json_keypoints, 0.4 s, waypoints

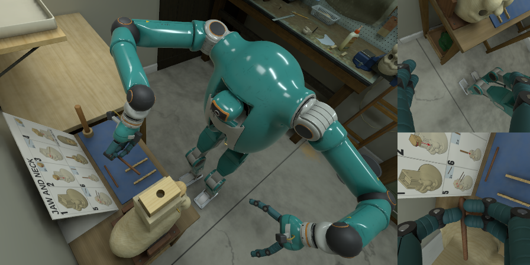R 543 -82 983, 43 3 -90, -85 -30 -42, 1, tips 0 -11 130, 12 8 131, -12 8 131. L 317 361 966, 26 -53 -80, -54 -77 33, 126, tips 0 75 145, 12 -74 147, -12 -74 147. Base. Camera 639 260 1620, -49 -34 -80, -75 63 20
{"right": {"points": [490.5, -86.2, 1090.8, 551.7, -78.9, 987.3, 533.4, -85.3, 978.3], "thumb": [0.0, -10.7, 129.7], "index": [11.5, 7.8, 130.7], "middle": [-11.5, 7.8, 130.9]}, "left": {"points": [285.6, 425.2, 1062.7, 277.7, 304.8, 990.7, 356.8, 417.4, 941.8], "thumb": [0.0, 75.1, 145.4], "index": [11.5, -74.1, 146.5], "middle": [-11.5, -74.1, 146.5]}, "base": [0.0, 0.0, 0.000]}

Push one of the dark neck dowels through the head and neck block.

{"right": {"points": [487.7, -40.0, 1108.5, 552.1, -37.9, 1006.8, 534.4, -38.1, 997.6], "thumb": [0.0, -3.2, 125.2], "index": [11.5, 1.6, 127.3], "middle": [-11.5, 2.1, 127.6]}, "left": {"points": [285.5, 425.3, 1062.4, 277.6, 304.9, 990.5, 356.8, 417.5, 941.6]}, "base": [-0.1, -0.2, 0.000]}
